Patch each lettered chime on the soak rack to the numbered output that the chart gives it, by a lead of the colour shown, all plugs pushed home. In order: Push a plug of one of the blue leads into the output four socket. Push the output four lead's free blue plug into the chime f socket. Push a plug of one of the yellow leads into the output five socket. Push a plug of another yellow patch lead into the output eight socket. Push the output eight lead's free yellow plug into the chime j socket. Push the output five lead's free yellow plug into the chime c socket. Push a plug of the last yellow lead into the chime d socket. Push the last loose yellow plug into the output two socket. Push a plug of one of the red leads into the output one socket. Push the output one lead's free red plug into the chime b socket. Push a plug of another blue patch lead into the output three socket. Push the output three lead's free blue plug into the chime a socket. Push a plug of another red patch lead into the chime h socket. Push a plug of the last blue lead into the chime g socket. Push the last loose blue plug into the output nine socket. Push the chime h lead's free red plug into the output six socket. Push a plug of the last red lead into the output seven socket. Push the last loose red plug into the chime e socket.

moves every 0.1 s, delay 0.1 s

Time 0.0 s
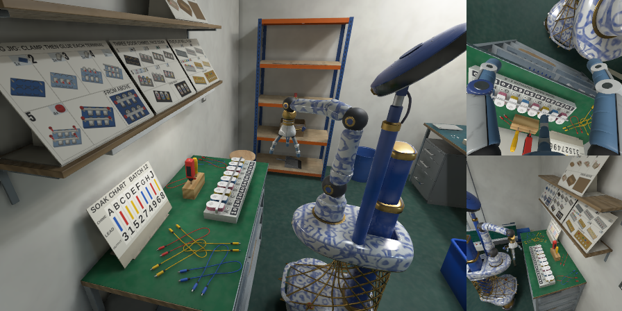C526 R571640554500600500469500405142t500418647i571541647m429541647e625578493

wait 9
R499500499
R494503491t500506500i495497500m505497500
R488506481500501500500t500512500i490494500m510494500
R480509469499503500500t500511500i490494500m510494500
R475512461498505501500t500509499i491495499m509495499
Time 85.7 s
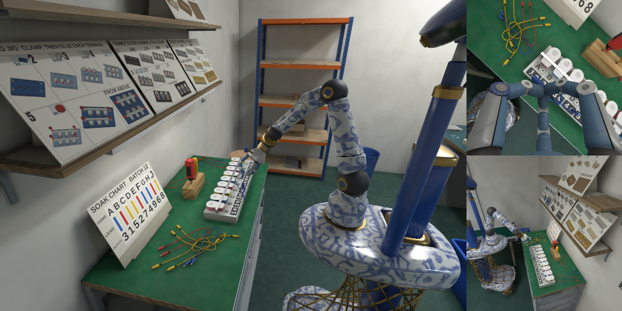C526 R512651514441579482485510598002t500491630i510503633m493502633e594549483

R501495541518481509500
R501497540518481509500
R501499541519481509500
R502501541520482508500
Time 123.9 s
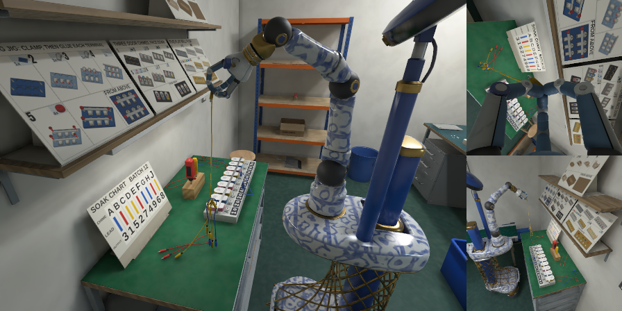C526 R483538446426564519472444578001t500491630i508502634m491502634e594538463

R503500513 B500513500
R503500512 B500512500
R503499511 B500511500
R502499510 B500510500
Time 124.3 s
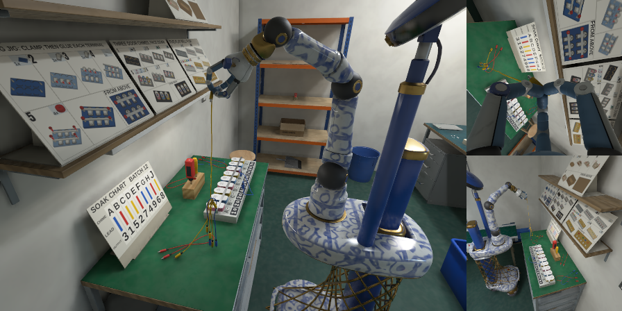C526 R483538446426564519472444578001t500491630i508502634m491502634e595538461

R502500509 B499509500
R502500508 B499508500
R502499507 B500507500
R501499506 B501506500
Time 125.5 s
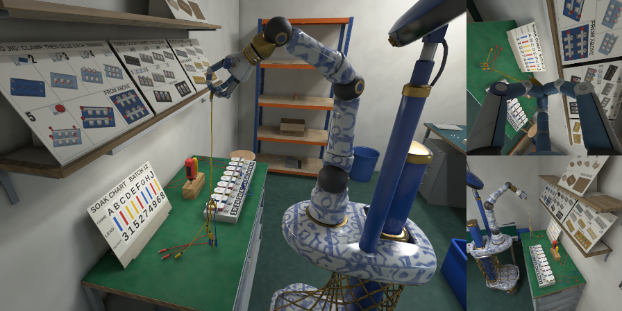C526 R483538446426564519472444578001t500491630i508502634m491502634e595538459

hold
R500496497
R500492493
R499488488
R498486484
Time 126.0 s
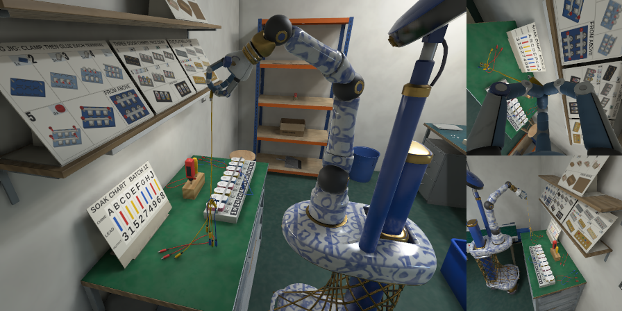C526 R483536443426565519471444578001t500491630i508502634m491502634e594538456

R498486483
R499488483
R499488484
R499488484
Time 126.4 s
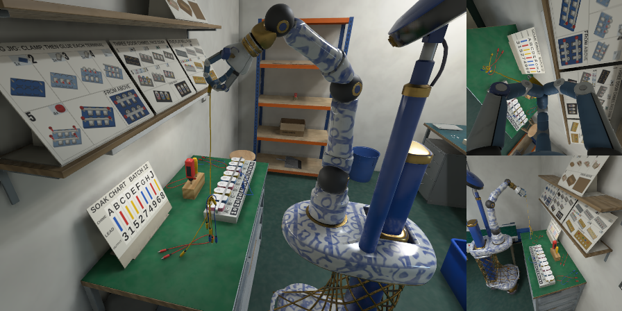C526 R482531437426565519472444578001t500491630i508502634m491502634e589538450

R498487484
R498487484
R498487484
R498488484
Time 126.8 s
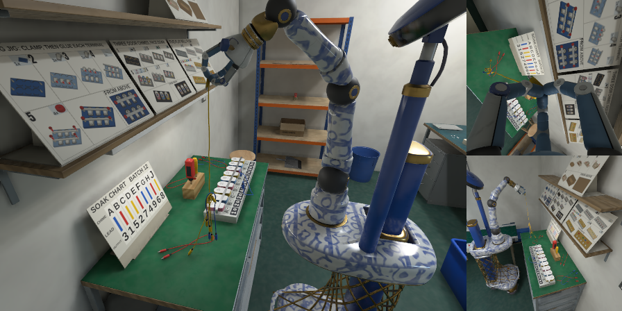C526 R482526430426565519471444578001t500491630i508502634m491502634e583539442

R499490486
R499493489
R500496494
hold
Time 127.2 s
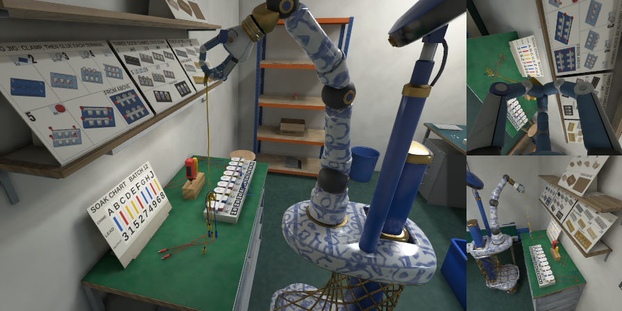C526 R481522425426565519472444578001t500491630i508502634m491502634e578540437

R500500500
hold
hold
hold
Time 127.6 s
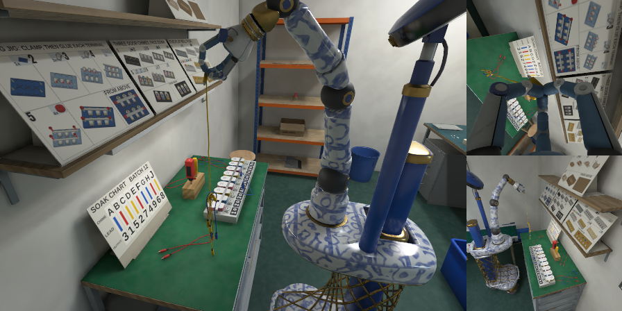C526 R481522424426564519472444578001t500491630i508502634m491502634e578540437

hold
hold
hold
hold
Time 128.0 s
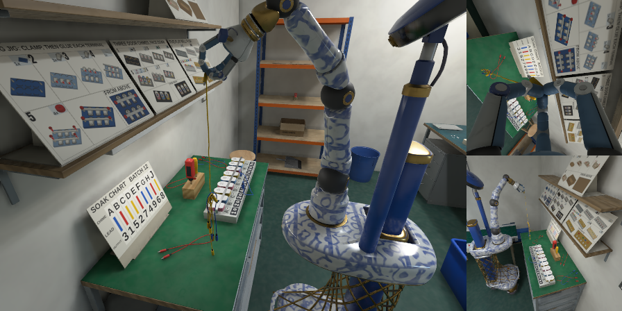C526 R481522424426564519472444578001t500491630i508502634m491502634e578540437

hold
hold
hold
hold
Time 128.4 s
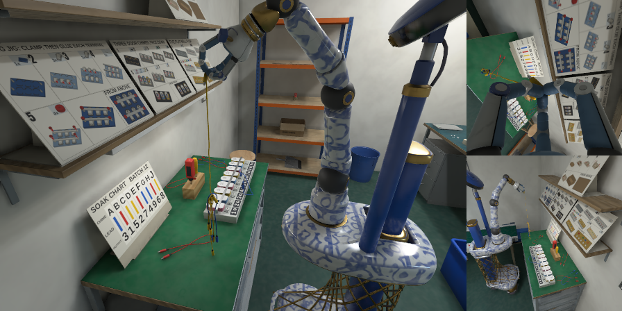C526 R481522424426564519472444578001t500491630i508502634m491502634e578540437

hold
hold
hold
hold
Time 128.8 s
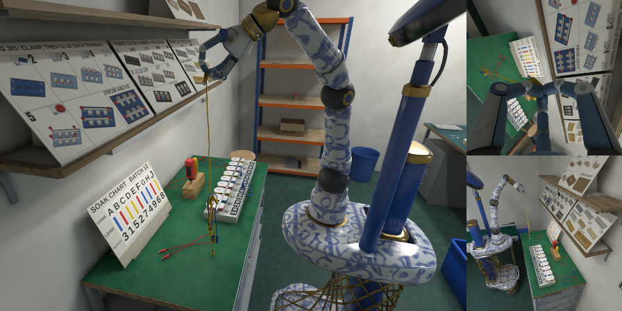C526 R481522424426564519472444578001t500491630i508502634m491502634e578540437

hold
R500523501
R500547501
R503567502
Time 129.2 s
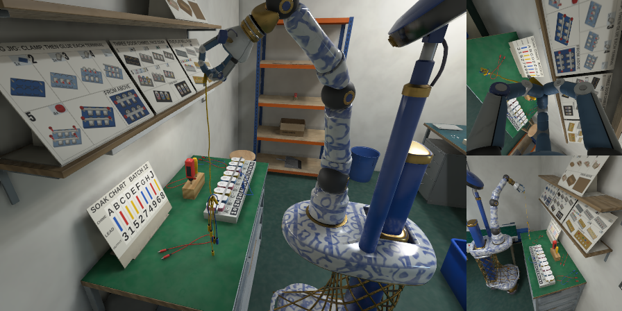C526 R481528424426565520472444578001t500491630i508502634m491501634e585538444

R502579501
R502566501
R503534502
R502488502
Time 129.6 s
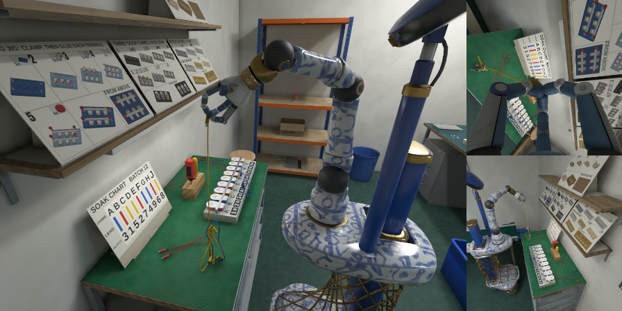C526 R481555425426564520472444578001t500491630i508502634m491502634e594538456

R501449501
R499427501
R499426502
R500445502
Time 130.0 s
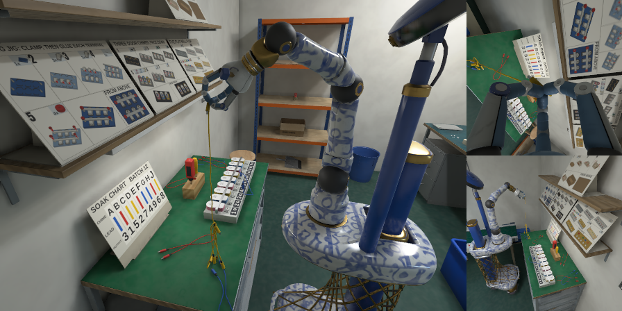C526 R482534426426565519471445578001t500491630i508502634m491502634e586538445

R500472502
R500511503
R500545503
R502570503
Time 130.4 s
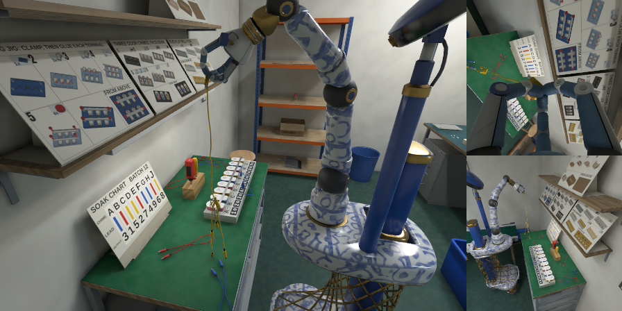C526 R481529427426565519471444578001t500491630i508502634m491502634e587538446

R502580502e526500541
R502561501
R502526501
R502479502
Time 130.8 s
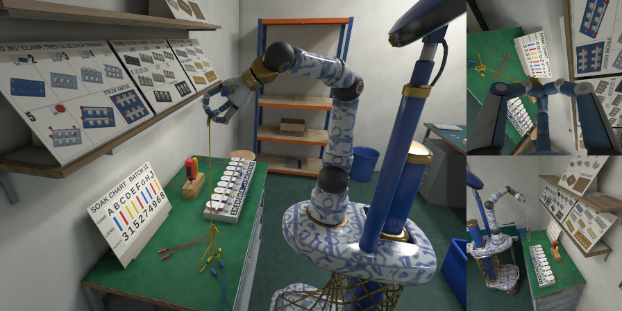C526 R482555428426564519472444578001t500491630i508502634m491502634e594538458

R501442502
R499423502
R499429501
R500450501
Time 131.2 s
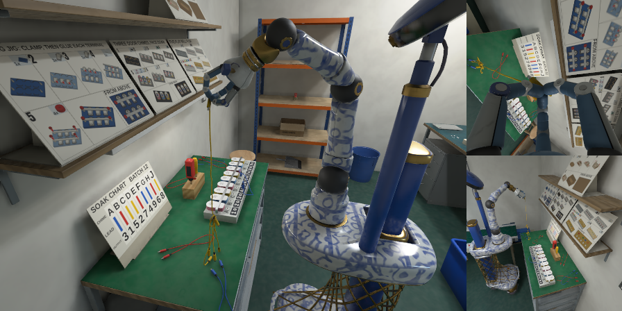C526 R482532429426565519471445578001t500491630i508502634m491501634e586538446

R500484502
R500525504
R501556504
R502576502
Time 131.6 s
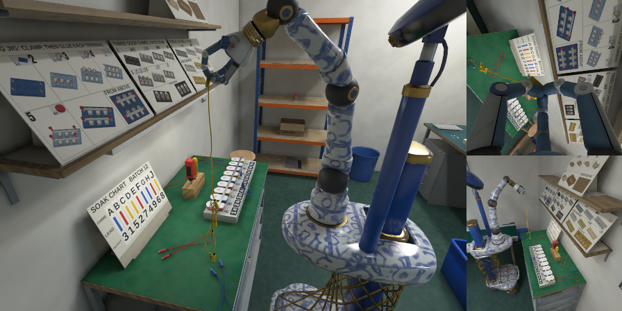C526 R482535430426564519472444578001t500491630i508502634m491502634e589538450

R502576501e522501537
R502548501
R502508502
R501463502
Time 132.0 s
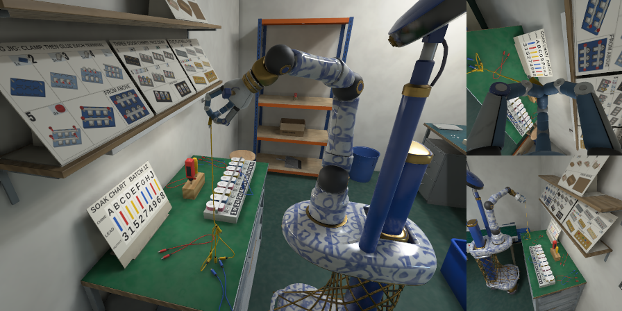C526 R482555430426564519472444578001t500491630i508502634m491502634e595538460

R500433501
R500421502
R500437501
R500459501
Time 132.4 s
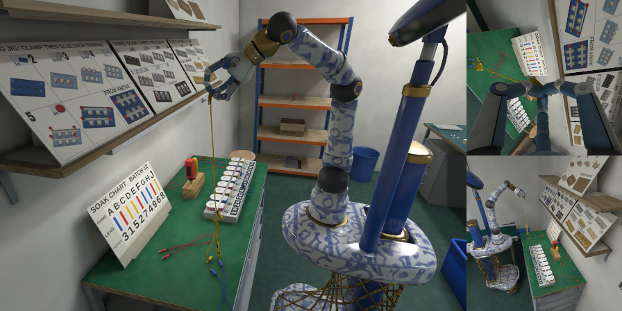C526 R483529431426565519471445578001t500491630i508502634m491501634e586538446

R499480502
hold
R500498501
hold
